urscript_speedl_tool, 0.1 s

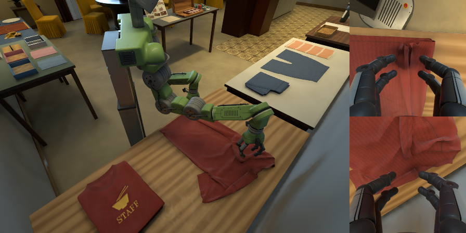R 361 740 470, 5 99 -12, 100 -5 4, 43, tips 19 -30 147, 18 29 147, -18 29 146, -18 -29 146. L 110 823 892, 0 100 0, 71 0 70, 45, tips 18 30 147, 18 -31 147, -18 -31 147, -18 30 147. Base. Camera 1694, -1 71 70, 100 2 0

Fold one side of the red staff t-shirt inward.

speedl(in_tool([-0.017, 0.011, 0.050, 0.03, 0.01, 0.73]), a=5) # right
rq_move(169) # right
set_thumb([0.000, 0.000, 0.000]) # right
set_index([0.000, 0.000, 0.000]) # right
set_middle([0.000, 0.000, 0.000]) # right
set_ring([0.000, 0.000, 0.000]) # right
speedl(in_tool([0.000, 0.000, 0.000, 0.00, 0.00, 0.00]), a=5) # left
rq_move(164) # left
set_thumb([0.000, 0.000, 0.000]) # left
set_index([0.000, 0.000, 0.000]) # left
set_middle([0.000, 0.000, 0.000]) # left
set_ring([0.000, 0.000, 0.000]) # left
set_base([0.000, 0.000, 0.00])
